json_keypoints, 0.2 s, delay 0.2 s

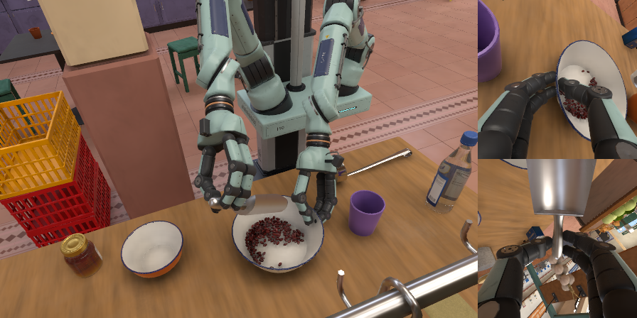R 739 -558 256, 82 -27 -51, 55 62 56, 14, tips 0 -19 176, 15 17 178, -15 19 178. L 701 -335 55, 60 -38 -70, 3 -87 50, 0, tips 0 11 176, 15 -8 177, -15 -9 177. Camera 1137 -629 683, -74 20 -64, 33 94 -9
{"right": {"points": [641.3, -525.2, 317.4, 729.7, -568.3, 246.5, 748.7, -547.0, 265.6], "thumb": [0.0, -18.8, 176.0], "index": [15.2, 17.0, 178.0], "middle": [-15.2, 19.1, 178.0]}, "left": {"points": [628.2, -289.3, 139.6, 700.8, -343.6, 60.4, 700.2, -326.2, 50.5], "thumb": [0.0, 10.5, 175.6], "index": [15.2, -8.1, 177.0], "middle": [-15.2, -9.1, 177.1]}}

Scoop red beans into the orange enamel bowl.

{"right": {"points": [641.2, -510.2, 319.0, 748.8, -534.5, 270.6, 755.1, -518.3, 280.8], "thumb": [0.0, 9.3, 162.0], "index": [15.2, -6.9, 167.0], "middle": [-15.2, -5.7, 167.0]}, "left": {"points": [628.6, -289.2, 139.2, 701.2, -343.9, 60.2, 700.6, -326.3, 50.1], "thumb": [0.0, -17.3, 158.8], "index": [15.2, 11.5, 167.3], "middle": [-15.2, 10.2, 168.0]}}
